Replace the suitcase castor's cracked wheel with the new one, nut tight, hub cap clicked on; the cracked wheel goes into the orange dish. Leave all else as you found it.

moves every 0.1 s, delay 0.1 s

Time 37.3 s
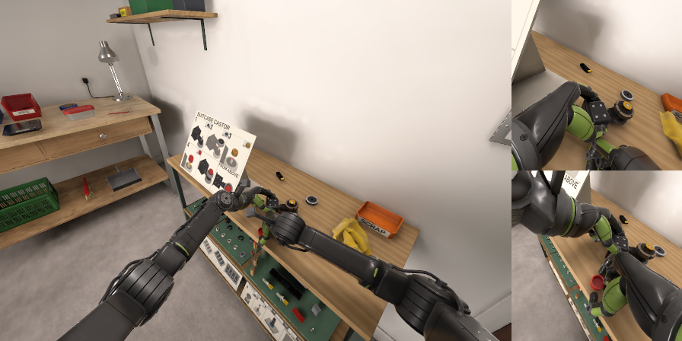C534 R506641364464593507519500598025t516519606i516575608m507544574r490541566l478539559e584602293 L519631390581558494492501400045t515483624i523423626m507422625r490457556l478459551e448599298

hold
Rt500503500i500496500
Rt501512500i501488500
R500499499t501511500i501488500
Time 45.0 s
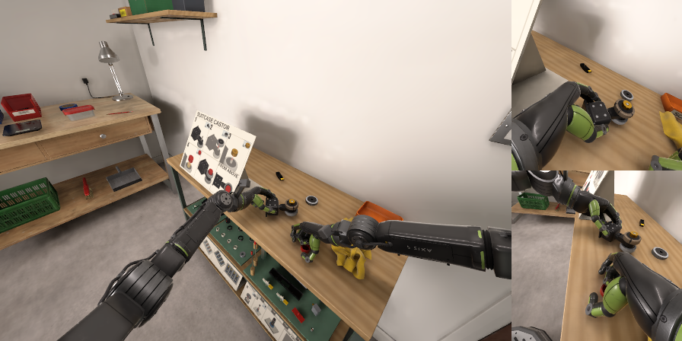C534 R535637347458589484464500593026t516518606i516575608m506544574r490540566l479539559e617561287 L517631388581559494492501400045t517483624i524423626m506423626r490457556l478459551e443602295

R510490498500508498500 L488497472t504450479i498527493
R513495499501509498500 L489497472
R512497500501509498500 L490498472e476512484
R508498500500506499500 L493502480
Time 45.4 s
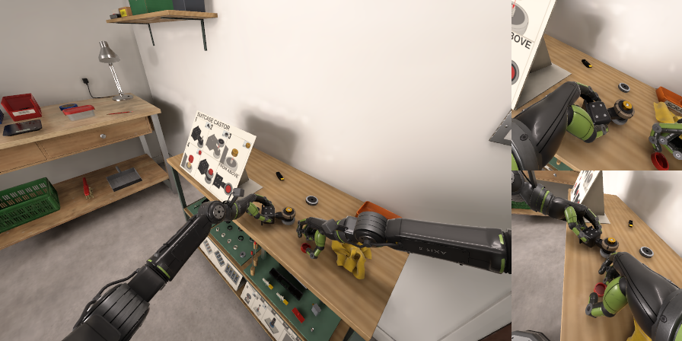C534 R539634348458590489474500596026t516518606i516575608m506544574r490540566l479539559e621561284 L514631378581558494492501400045t516483624i524423626m506423626r490457556l478459551e435608290

L496506490
L498506497t505451479i498526493m499525491
L498505499
L499504499
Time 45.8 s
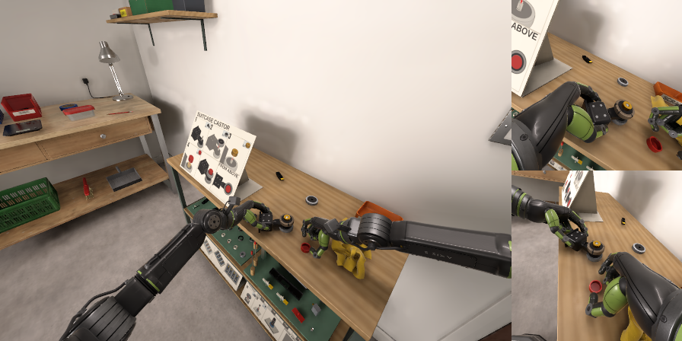C534 R541633348459591491479500598026t516518606i516575608m506544574r490540566l479539559e622562283 L512633373581558494492501400045t515483624i524423626m506423626r490457556l478459551e431611286

L499505499
L499507499
L499509499
L499509499
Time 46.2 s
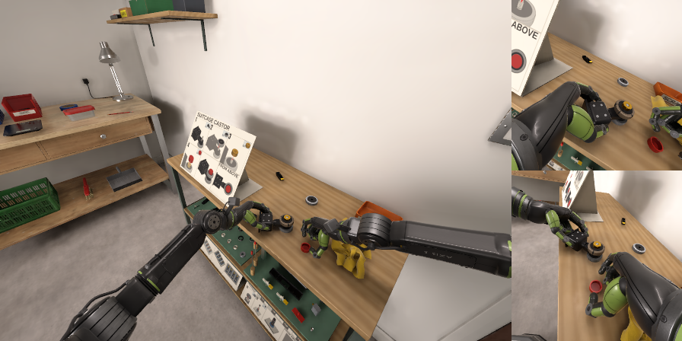C534 R541633348459591491479500598026t516518606i516575608m506544574r490540566l479539559e622562283 L512633374581558494492502400045t517483624i525423626m506423626r490457556l478459551e431611286

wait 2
Lt502450478m499525491
hold
L499509498
R499499501
hold
